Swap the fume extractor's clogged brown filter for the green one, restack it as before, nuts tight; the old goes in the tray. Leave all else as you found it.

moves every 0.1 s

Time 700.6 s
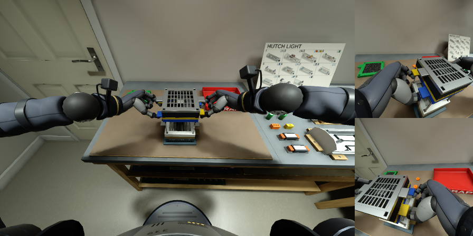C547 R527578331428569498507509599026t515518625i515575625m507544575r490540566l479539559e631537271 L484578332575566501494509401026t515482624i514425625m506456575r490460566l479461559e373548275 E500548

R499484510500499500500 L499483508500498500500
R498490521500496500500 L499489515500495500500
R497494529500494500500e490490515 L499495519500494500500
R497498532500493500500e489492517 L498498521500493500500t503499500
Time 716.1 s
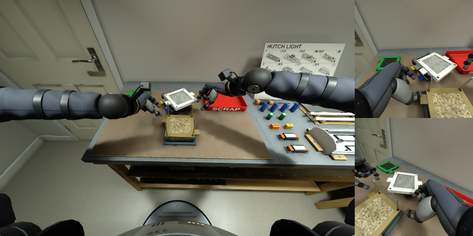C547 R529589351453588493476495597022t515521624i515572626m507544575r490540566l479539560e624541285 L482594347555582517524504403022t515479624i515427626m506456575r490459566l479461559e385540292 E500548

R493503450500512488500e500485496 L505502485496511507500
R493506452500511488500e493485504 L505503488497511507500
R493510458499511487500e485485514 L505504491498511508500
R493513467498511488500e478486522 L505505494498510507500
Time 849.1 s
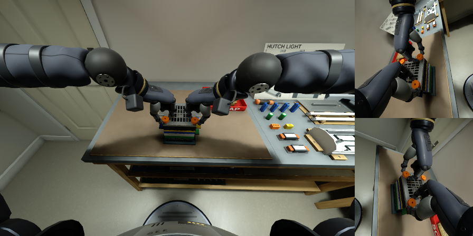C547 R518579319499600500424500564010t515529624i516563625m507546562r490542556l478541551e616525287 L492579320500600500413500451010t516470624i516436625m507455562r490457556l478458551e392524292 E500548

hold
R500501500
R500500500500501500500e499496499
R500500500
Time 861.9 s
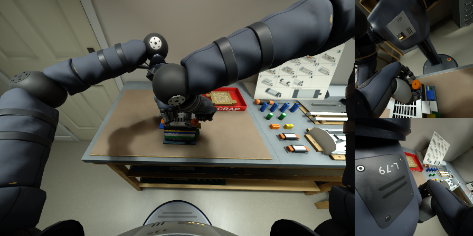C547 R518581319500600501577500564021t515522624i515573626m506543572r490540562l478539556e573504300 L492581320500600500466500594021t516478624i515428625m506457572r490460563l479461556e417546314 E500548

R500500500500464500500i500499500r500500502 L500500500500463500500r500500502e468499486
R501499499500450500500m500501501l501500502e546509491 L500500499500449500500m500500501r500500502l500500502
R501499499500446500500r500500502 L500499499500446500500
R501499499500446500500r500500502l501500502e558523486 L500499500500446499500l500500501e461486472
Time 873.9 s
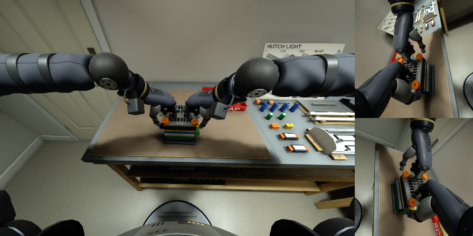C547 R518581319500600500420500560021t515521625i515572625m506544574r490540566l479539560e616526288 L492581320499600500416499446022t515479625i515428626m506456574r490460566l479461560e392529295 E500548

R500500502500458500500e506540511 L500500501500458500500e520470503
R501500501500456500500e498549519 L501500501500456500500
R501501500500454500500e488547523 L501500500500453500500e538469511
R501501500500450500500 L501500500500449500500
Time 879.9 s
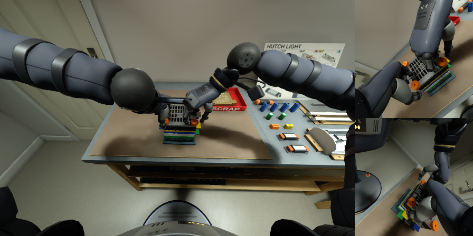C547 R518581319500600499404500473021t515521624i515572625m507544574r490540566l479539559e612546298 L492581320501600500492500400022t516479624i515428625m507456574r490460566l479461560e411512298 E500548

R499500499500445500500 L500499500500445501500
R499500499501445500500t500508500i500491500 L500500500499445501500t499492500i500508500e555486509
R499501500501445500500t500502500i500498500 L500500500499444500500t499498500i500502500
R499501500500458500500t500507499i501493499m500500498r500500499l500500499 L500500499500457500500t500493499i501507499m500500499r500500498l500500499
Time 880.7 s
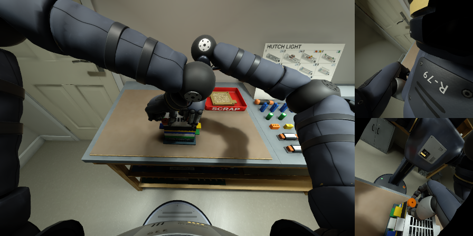C547 R518581319500600499472499404012t515527624i515565626m506544574r490540566l479539560e590551313 L492581320500600500580500441012t515472624i515434626m507456574r490460566l479461560e438505303 E500548

R500501500500512500500t501508498i501491497m500500497r500500497l500500497e511497495 L500501500499512499500t501493498i501508498m500500497r500500497l500500498
R500500500500534500500t501510498i502489497l501500497 L500501500499534499500t501489498i502511497r500500497l500500497
R501500500500550500500m500500497r500500497l501501497 L501500499500550500500m500500497r500500497e460504494
R501500500500555500500t501510498m500500497r500500497 L501500499501554500500i501510497m500500497r500500497l501500497
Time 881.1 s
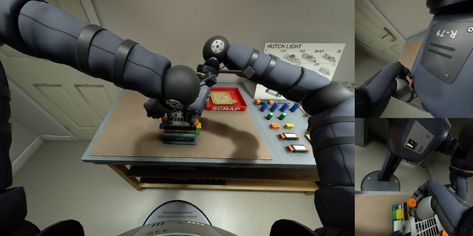C547 R518581319500600499434500425010t515529624i516564625m506544571r490540563l479539557e600550307 L492581320500600499547499412009t516470624i516436625m507456571r490460563l479461557e428506302 E500548

R501500500500556500500m500500497r500500497l500500498e541490471 L500500500500554500500t500490497m500500497e445517491
R501500500500556500500m500500497r500500497l500500498 L500500500500555500500i501511497m500500497r500500497l501499498
R500500500500553501500t503509498m500500497r500500497l500500498 L500500500500552500500m500500497r500499497l500500498e446528488
R500500500501548501500e521476476 L500500500500548500500
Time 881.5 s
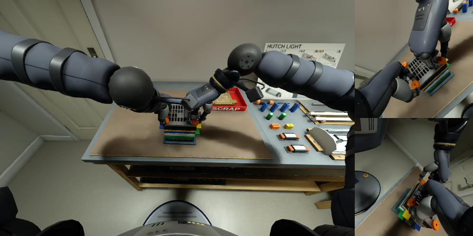C547 R518581319501600499400501497006t514531624i516561625m506544567r490540559l479540554e615545296 L492581320500600500468499405006t516468623i516439625m507456567r490459559l479460554e405516298 E500548

R501499500501545501500t503509498i501491498m500500497r500501497l500501498 L500500500500545499500m500500497r500499497l500500498
R500499499500543501500m500500497 L500500500500542499500m500500497
R500499499500541501500i501490497l500501498 L500500500500541500500r500499498e482521495
R500500499500541500500m500501498r500501499 L500500500500541500500t499491498m500499498l500499499e489525501
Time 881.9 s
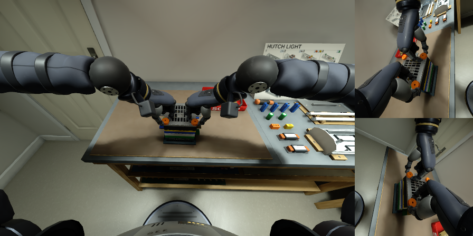C547 R518581319500600500419500559007t515531624i516562625m506544564r490541557l479541552e618535290 L492581320500600500417499444007t516469624i515439625m507456564r490458557l479460552e393527294 E500548

R500500499500541500500e481471508 L500500500500541500500r500499499e495538509
R499500500500542500500 L499501501500542500500
R499500500500545500500t502509498i501489497r499501499l500501500 L500501501500546500500
R500500499500550500500e452470521 L500501501500550500500l500499499
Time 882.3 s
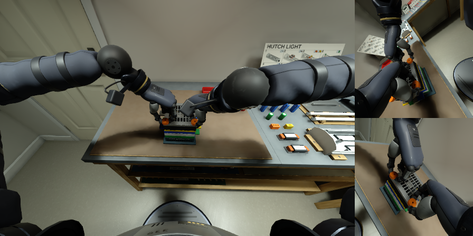C547 R518581319499600500471500596007t515531624i515562625m506545562r490542556l479541551e607524296 L492581320499600500400500505008t516469624i515439625m507455563r490457556l479459552e394541300 E500548

R499501499499553499500 L500501501500553500500
R499501500499554499500e441475518 L500501500500555500500
R500501499499554499500t501510497i502489497e442474510 L500501500500555500500t501491498i502509498
R500501499499555499500e444468499 L501501500501555501500i501508498
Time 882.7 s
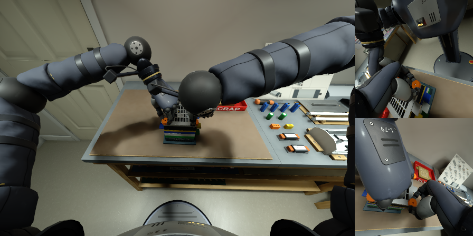C547 R518581319499600500549500587005t514532624i516560625m506545562r490543555l478542551e584512302 L492581320501600500434501575005t515468624i516439625m507455563r490457556l479458551e408547310 E500548

R499501499500541499500t501505499i500495499m500500501r500500501e457472493 L500501500501541501500t500497499i500504499l500500501
R499501499500519499500t501499500i499501500l501499501 L500501500500519501500t499501500i499499500m500500501r500500501
Rt501495500i499504499m500499502r500499502 Lt499504500i500495500m500501502r500501502l500501502
Rt501494500i500504499l500499501 Lt500505500i500495500m500500502
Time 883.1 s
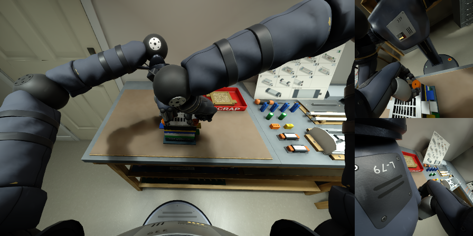C547 R518581319500600501577500563008t514531624i515563625m506545564r490542557l479541552e573505301 L492581320501600500466501594009t515470624i515437625m507455564r490458557l478459552e418548314 E500548

R500500499t501490501i500509500m500500502r500498503l500498502 Lt500509500i500491500m500500502r500502503
Ri500509500m500498504r501497503l501498503 Lm499501507r500503503l500500502
Rt500495500i500505500m500499507r500499506l500499505 Lm499501507r500501506l501501506
Rt500499500m500500506l500500504 Lm500500506
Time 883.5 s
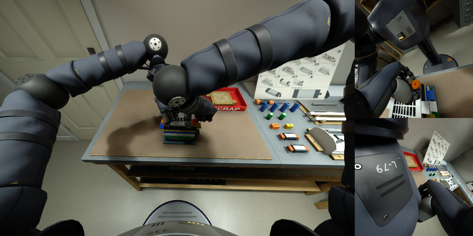C547 R518581319500600501577500564021t515521625i515572625m506543569r490539561l479539556e573505301 L492581320500600500466500594021t515478624i515428625m506457570r490461561l479460555e418548314 E500548

Rm500501505 Lm500500502
Rr500500502l500500502 Lm500500502r500500502
R500500500500486500500m500500502r500500502 L500500499500486500500r500500502l500501501
R500500500500463500500r500500502 L500500499500463500500e468498486
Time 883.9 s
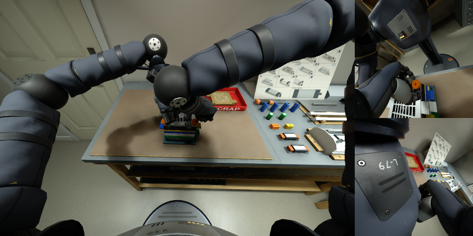C547 R518581319500600501571500570021t515521625i515572625m506543574r490540565l478539559e574505300 L492581320500600500459500591022t515479624i515428625m506457573r490460565l479461559e416548313 E500548

R500499500500449500500e545508491 L499499500500449500500m500500501l500500501
R500499499500446500500 L500499499500446500500
R500499499500446501500 L500500499500446500500e461487473
R501500500500447500500 L500500500500447499500
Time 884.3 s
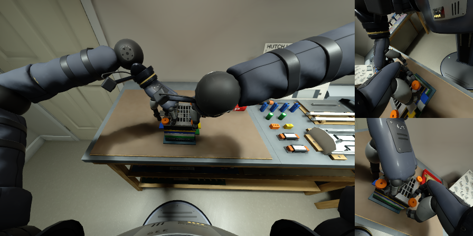C547 R518581319500600499500501600021t515521625i515572625m506543574r490540566l478539559e597512296 L492581320499600500406499534022t515479624i515428625m506457574r490460566l479461560e398544304 E500548

R501499500501450500500e549529481 L500499500500450499500e476474475
R501499500501455501500 L500500500500454500500
R501500500500458501500 L500500500500457500500
R500500501500459500500 L500500500500459499500
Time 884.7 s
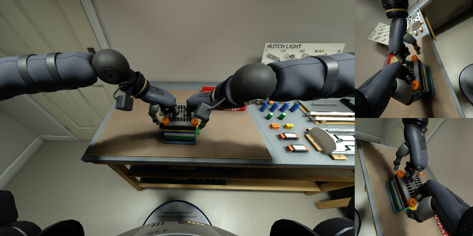C547 R518581319500600500435500576021t515521625i515572625m506543574r490540566l478539559e614524289 L492581320499600500406499465022t515479624i515428625m506457574r490460566l479461560e391533296 E500548

R500500502500459500500 L500500500500459500500e507472496
R500500501500459500500e507527505 L500499500500458500500e518468501
R500500501500457500500e501541515 L501499500500456500500e526467505
R501500501500455500500e493545521 L501500501500455500500
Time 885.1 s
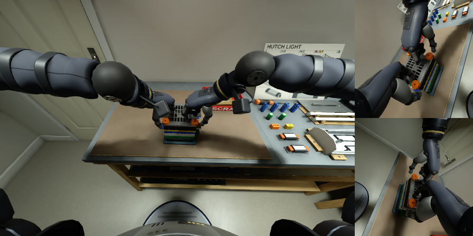C547 R518581319500600500403500524021t515521625i515572625m506543574r490540566l478539559e618538292 L492581320500600500445500416022t515479624i515428625m506457574r490460566l479461560e398520295 E500548

R501501501500451500500 L500500501500451500500
R500501500500447500500 L500500500500447500500e554471513
R499500499500445500500 L500500500500445500500
R499500499500445500500t500503500i500499501 L500500500500445501500t500498500i500501500e558481510
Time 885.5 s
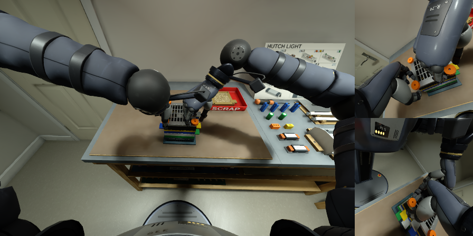C547 R519581319500600500414500448021t515521625i515572625m506543574r490540566l478539559e607548303 L492581320501600500519500402022t515479624i515428625m506457574r490460566l479461560e419508300 E500548

R499500500500445500500t500511500i500491501 L500500500499445501500t500490500i500509500
R499500501500447500500i500489500e457502523 L500500499499446500500t500489500i500510500
R499500501501464500500t500505499i500494499 L501500499500464500500t500499500i500501500
R499500500501486499500t500508497i501493497m500500498r500500498l501500498 L500500499500486500500t501497499i501502499m500500499r500500499l500500499
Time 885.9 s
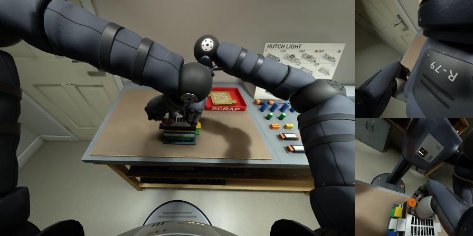C547 R518581319499600499469498405011t516529625i515566626m506543574r490540566l478539559e591550312 L492581320500600501579500439012t515472624i515434625m506457574r490460566l479461560e437505303 E500548

R499500499501497499500t500512496i502489496m500500497r500500497 Lt501493498i501507498m500500497r500500497l500500497
Rt499511497m500500497r500500497l501501497 L500500499t501489497i501511497
R500500500500502499500m500500497r500500497 L500500499499502500500m500500497r500500497l501500497
R500500499500519499500m500500497r500500497l500500498 L500500499500519500500m500500497r500500497
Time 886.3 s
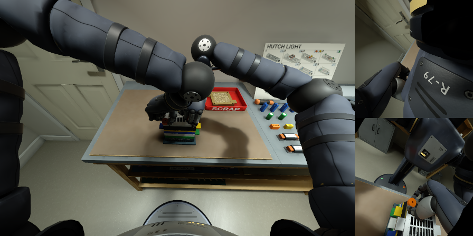C547 R518581319500600499471499404009t516530624i516565625m507544571r490540563l479540556e590550312 L492581320500600500580500440010t516470623i516435625m506456571r491460563l479461557e437506303 E500548

R500499499501541500500m500500497r500500497l500500498e534497483 L500500499500540500500m500500497l501499498e471500494
R500499500501552500500 L500499499500551500500m500500497r500500497l500500498
R500499500500554500500t502510497m500500497r500501497l500501498e542493473 L500499499500555500500t499493498m500500497l500500498
R499499500500555501500m500500497l500501498 L499500500500556500500m500500497r500499497l500500498
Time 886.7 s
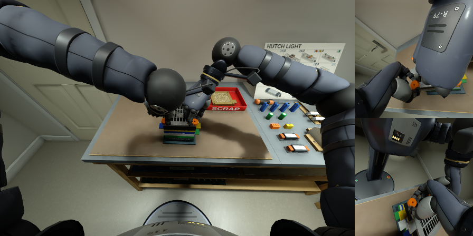C547 R518581319501600500416500446008t513531624i516564625m507544567r490540559l479540554e606548303 L492581320500600499523499403008t517469623i516436624m507456567r491460559l479460554e421508301 E500548

R500500500500555501500t504510498m500500497r500501498l500501498 L499500500500555500500t498492498m500500497l500499498e442525488
R500499500500551501500m500501497r500501498l500501498e525481474 L499499500500551499500i501508498m500500497
R499499500500546500500t502509498e516476480 L498499500500547499500t499492498m500499498r499499499l500499499
R499500500500543500500t501509497r500501499 L498500500500544499500r499499499l500499499
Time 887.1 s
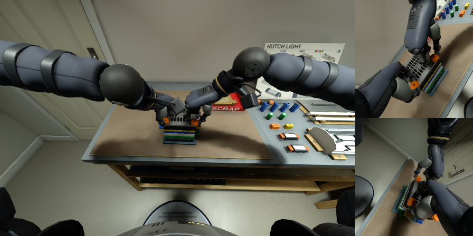C547 R518581319500600500401500512007t515531624i516564624m507544564r490541557l478542551e617541293 L492581320499600499456499410008t517469623i516437624m507456564r491459557l479459552e399519296 E500548

R500500499500542501500r500501499 L499500501501542499500i501508498m500499499
R500500500500541501500r500501499e495478497 L499500502500542499500r500499499
R499500500500541500500 L499499502500542499500e489531503
R499500500500542500500e478471509 L499499502500542499500t499493498i501507498r500499499e496539511
